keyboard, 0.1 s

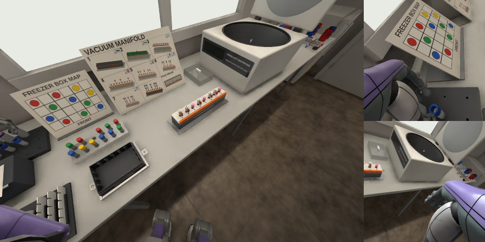R 397 130 104, 0 100 0, 21 0 98, 96, tips 15 -12 123, 21 106 124, 4 106 125, -13 107 122. L -644 390 212, 0 100 0, -30 0 -95, 29, tips 15 -25 124, 24 -69 125, 6 -69 126, -10 -40 66. Base. Head 12 54. Camera 1244, 0 81 58, 100 0 0

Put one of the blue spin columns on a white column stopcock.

L> f1 x1
